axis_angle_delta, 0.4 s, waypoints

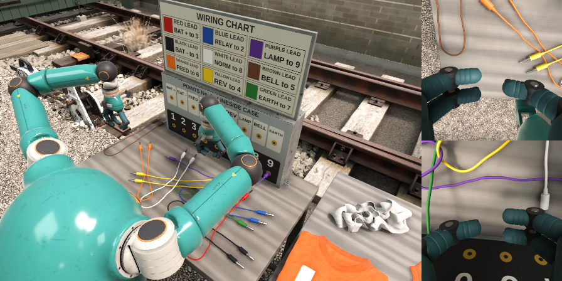R 559 -3 939, 4 0 -100, -16 99 0, 22, tips 0 -20 130, 12 19 131, -12 19 130. L 380 318 1031, -1 0 -100, 0 -100 0, 21, tips 0 20 129, 12 -19 131, -12 -19 131. Base. Camera -142 -547 1705, 62 48 -62, 62 -79 1

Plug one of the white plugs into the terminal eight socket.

right position: -1.1 9.3 -3.6; rotation: 0.05 0.30 0.95 5.0; gripper: 2.1; thumb: 0.0 0.0 -0.1; index: 0.0 0.0 0.0; middle: 0.0 0.1 0.0
left position: 0.0 0.0 0.0; rotation: -1.00 -0.05 0.02 0.1; gripper: 2.1; thumb: 0.0 0.0 0.0; index: 0.0 0.0 0.0; middle: 0.0 0.0 0.0
base: 0.0 0.0 0.0
